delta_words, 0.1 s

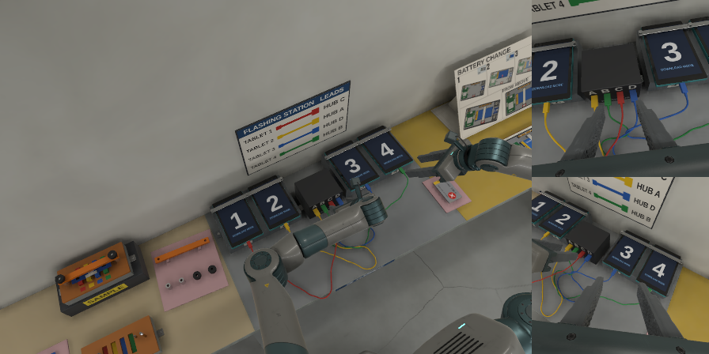R 349 1068 685, -47 77 42, 66 0 75, 58. L 120 1225 645, -24 82 52, 91 0 42, 54. Base. Camera 2179, -10 84 53, 99 11 0

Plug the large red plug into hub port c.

R right 0 tipaway 0 L right 11 up 47 near 23 tipaway 0 open 6
